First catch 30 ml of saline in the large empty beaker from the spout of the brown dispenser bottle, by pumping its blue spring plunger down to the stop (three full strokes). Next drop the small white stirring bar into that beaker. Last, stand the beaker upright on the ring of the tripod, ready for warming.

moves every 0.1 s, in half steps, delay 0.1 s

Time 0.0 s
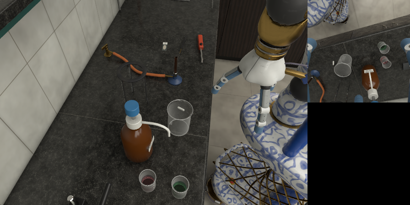C550 R560610342500600499415499447142t500418647i571541647m429541647e617589383

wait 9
R497502503
R490516515499504502500t500506500i495497500m505497500
R481534531499506504500t500512500i490494500m510494500
R472550547498510506500i490494500m510494500
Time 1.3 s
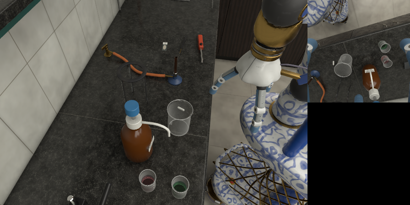C550 R558614345498600499414498449136t500424647i566538647m434538647e619587386

R464560556498512509500t500504501i498499501m502499501
R460566558496512510500t500508502i488493503m512493503
R460566558496512510500t500499499i498499499m502499499
R461566559496514510500t500500499i500500499m500500499
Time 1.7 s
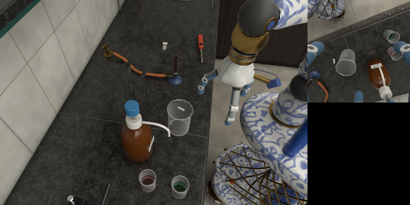C550 R549628357492600497410492457115t500433648i556532649m444532649e625584393

R460568561496514510500t500498499i504502498m496502498
R460568561496514510500t500511501i488493501m512493501
R460566558498512509500t500502499i500500499m500500499
R460566558498512509500t500506500i494497500m506497500
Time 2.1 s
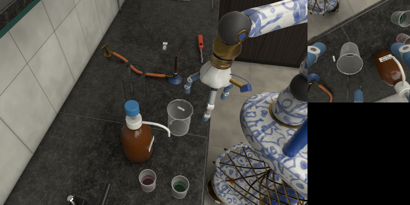C550 R540643370486599495407485467107t500437648i552530648m448530648e626584396

R460568558496514510500t500495499i506504499m494504499
R460566558496514510500
R464562553499512510500
R470548543499508507500
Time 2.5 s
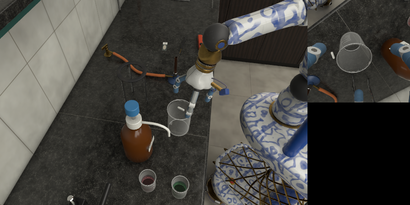C550 R531658382479598495405478477118t500432647i558534647m442534647e623584398

R479532530499506504500
R490516515499504504500
hold
R500500500
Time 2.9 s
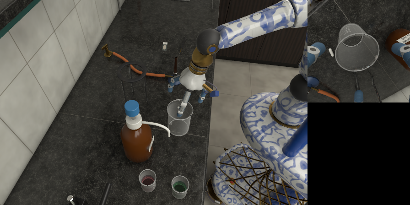C550 R528662386476597495405476480119t500432647i558534647m442534647e621585399

hold
R500504500t500504500i499499499m501499499
R498518499i498499500m502499500
R496536499t500512501i488493501m512493501
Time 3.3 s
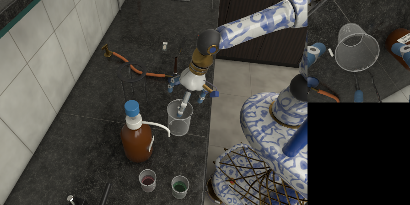C550 R528664386476597495405476480116t500435647i557533647m443533647e621585399

R493550499t500501500i499499500m501499500
R493554499t500506501i490494501m510494501
R494546498t500496499i504502499m496502499
R496536499
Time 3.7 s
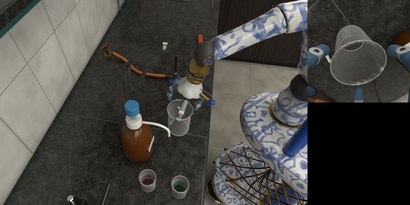C550 R526675386476597495405476480101t500440647i550529648m450529648e616587398

R500518500
Rt500498500
R500500500
hold
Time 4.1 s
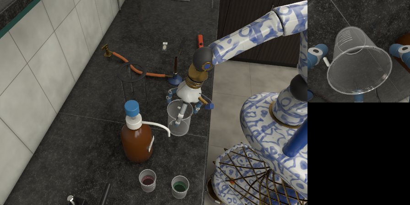C550 R526677386476597495405475480111t500436647i555532647m445532647e615587398

Rt500506500i498499500m502499500
Rt500507500i496497500m504498500
hold
Ri496497500m504497500
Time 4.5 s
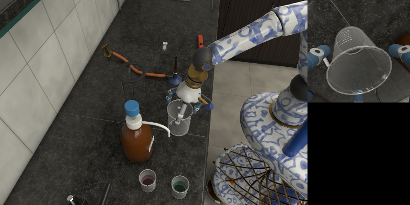C550 R525677386476597495405475480103t500442647i552530647m448530647e615587398

Ri495498500m504497500
Ri495498500m504497500
Rt500502500i495498500m505498500
Rt500503500i496497500m505498500
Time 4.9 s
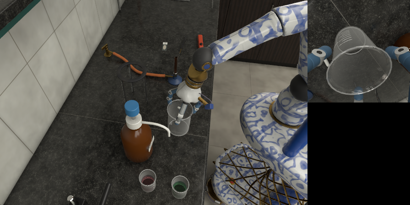C550 R525677386476597495405475480095t500443647i547527647m452527647e615587398

Rt500503500i496497500m505498500
Rt500503500i496497500m504497500
Rt500503500i495498500m499500500
Rt500504500i499500500m499500500
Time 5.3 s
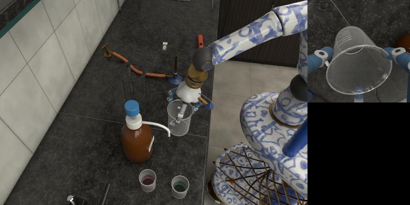C550 R525677386476597495405475480087t500447647i543525647m454526647e615587398

Rt500504500m499501500
Rt500505500
Rt500505500
Rt500501500i498499500m502499500
Rt500506499i491494499m509495499
Rt500511498i483490497m516491498
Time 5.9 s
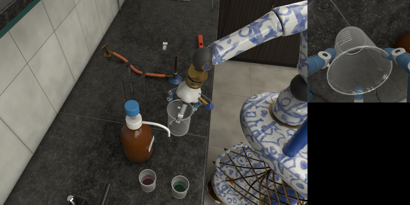C550 R525677386476597495405476480082t500452646i542524646m456525646e615587398

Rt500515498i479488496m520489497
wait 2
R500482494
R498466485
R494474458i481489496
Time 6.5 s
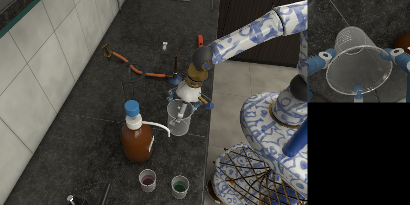C550 R525674384476597495405476480080t500453646i542524646m457524646e616587398

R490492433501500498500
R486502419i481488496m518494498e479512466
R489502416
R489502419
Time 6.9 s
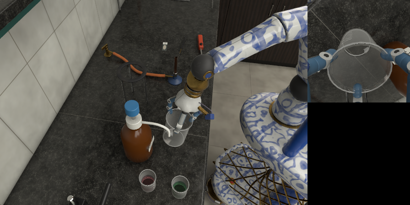C550 R523673368477597495405477479079t500453647i542524646m458522646e612589391

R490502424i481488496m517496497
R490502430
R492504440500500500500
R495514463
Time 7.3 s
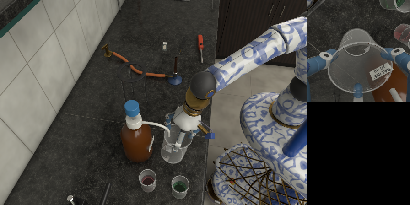C550 R521674352478597496405477480079t500454647i543524646m458523646e607593385

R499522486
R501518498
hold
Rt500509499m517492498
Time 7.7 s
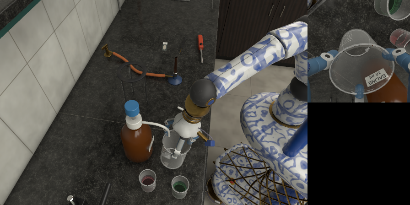C550 R520676351477597496405477480079t500457646i543526646m459526646e606593384

hold
Rt500506499i485489498m513494499
Rt500502500i495496500m505498500
Rt500500501i500500501m499500500
Rt500498501i501500500m499500500
R502506501t500497501i501500500m499500500
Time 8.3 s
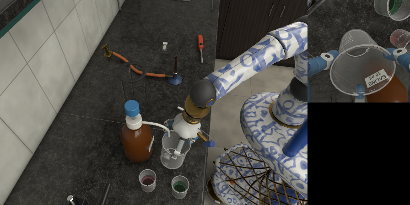C550 R520677350477597496405477480082t500456646i545528646m457527646e606594384

Rt500497500i501500500m499501500
Rt500493500i504502500m496502500
Rt500487500i510505500m489504500
Rt500483500i514507500m485506500
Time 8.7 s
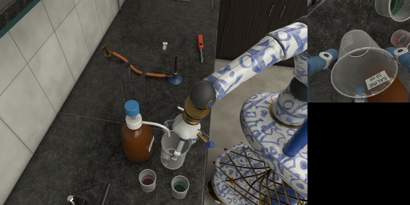C550 R521678350477597495405477480090t500451647i548529646m454529646e606594384

Rt500486500m485506500
Ri505502500m494502500
Ri499499500m500499500
hold
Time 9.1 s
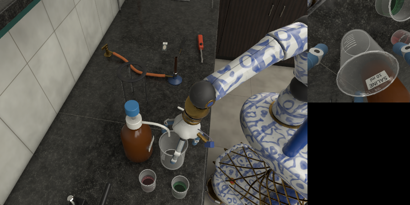C550 R521678351478597495405477480120t500435647i560535647m440534646e606594384

Rm502499500
hold
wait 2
R497480500
R493458499
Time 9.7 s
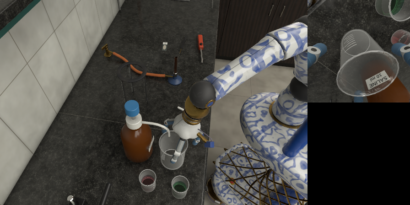C550 R521677351478597496405477480117t500434647i558533647m442533646e606593384

R496446499
R498450499
R500468500
hold
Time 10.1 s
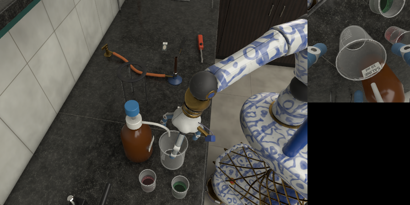C550 R520667350477597495405477480117t500434647i558533647m442533646e607593385

hold
hold
R499492502496502502500t500503500i496497500m506497501
R497484503493506505500
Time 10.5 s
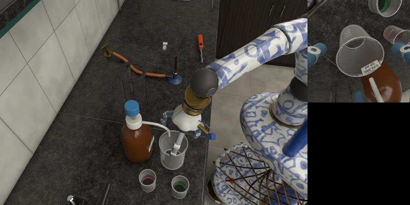C550 R520666350477597494405476480115t500435647i557533647m443533646e608592385

R496476505491510508500t500503500i496497500m505497500
R495472506488512511500t500502500i495498500m504498500
R492470509485514511500t500502500i495498500m504498500
R491466511485516511500t500502500i495498500m504498500
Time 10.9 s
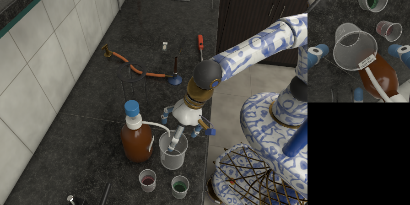C550 R518660352470595488405469491104t500438647i551530646m449529647e612590388

R491468508485516511500t500503500i495497500m504498500
R491468508485514511500t500504500i496497500m504498500
R489468509485514511500t500504500i496497500m504497500
R489470509484516512500t500504500i496497500m504497500
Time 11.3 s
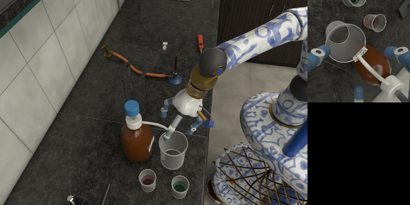C550 R516653353461590482408461506094t500442647i546527646m454527647e616587391

R488472508484516512500t500504500i495497500m504497500
R488472508485514511500t500504500i495498500m504498500
R486472507485514511500t500504500i495498500m504498500
R486474507485514511500t500504500i496498500m504498500
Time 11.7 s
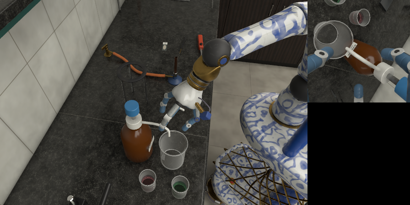C550 R512646355451584477413455522084t500447647i541524646m458524647e620586393

R484476510485516511500t500504500i496497499m504498499
R481478510484516512500t500505500i496497497m504498498
R479480508485514514500t500505500i496497496m504498497
R478482507487514512500t500505500i495497494m505497494
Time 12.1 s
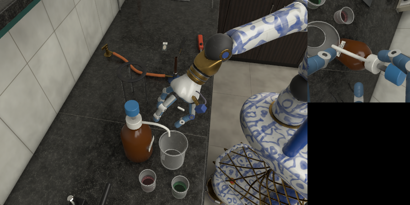C550 R508641356441576474421451537072t500452647i536521644m463521645e623585395

R478482507485516511500t500505498i496498494m505497494
R475484507484516512500t500505496i496498494m504498494
R472484507485514511500t500505495i496498494m504498494
R469482508485514511500t500505494i496498494m504498494
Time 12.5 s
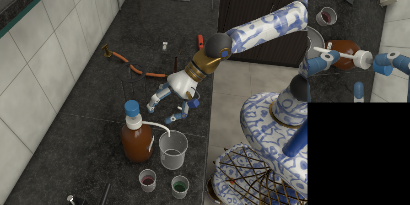C550 R502638358432568473430450551059t500459643i530518637m469518638e623585395

R468480506487514512500t500505494i496498496m504498495
R468478503487514512500t500505494i496498498m504497497
R466478502487514512500t500504495i496498499m504497498
R463476502486514509500t500504496i495497500m504498500
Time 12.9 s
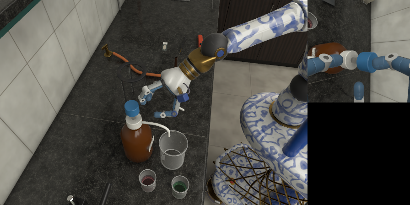C550 R495633359424559474440451563047t500465636i526515633m474515633e621586394

R462472501486512509500t500504497i496497500m504498500
R460470500487512512500t500504498i496497500m504498500
R460470500487514512500t500504499i496497500m504497500
R462474498488512511500i495498500m504497500
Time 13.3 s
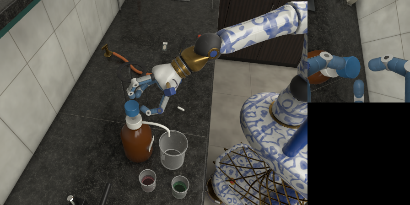C550 R486626359417551476450454574037t500470633i521512633m478513633e616587392

R470496498492508506500t500502500i495498500m504497500
R482518500496506505500t500506500i495498500m504498500
R493528499i496497500m505498500
R500528500t500506500i496497500m504498500
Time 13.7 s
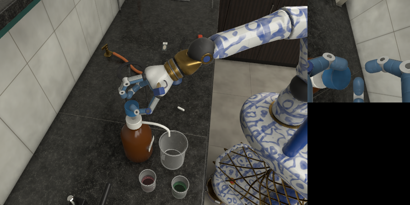C550 R481628359415547478455456578026t500475633i516509633m483510633e613589390

Rt500505500i496497500m504498500
R500504500t500505500i495497500m504497500
Rt500505500i495497500m504497500
Rt500505500i495497500m504497500
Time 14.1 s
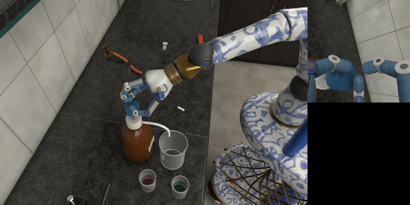C550 R481630359415547478455456578014t500481633i511506633m488507633e613589390

Rt500505500i495497500m505498500
Rt500505500i495497500m505498500
Rt500505500i496498500m505498500
Rt500505500m505497500
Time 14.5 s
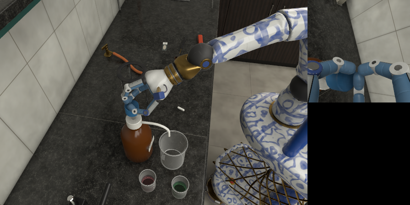C550 R481630359415547478455456578003t500487633i506503634m492505633e613589390

R502502501t500505499
R502514501t500505500m504498499
R500528500t500506499
R500538500t500502499i496498497m504498497
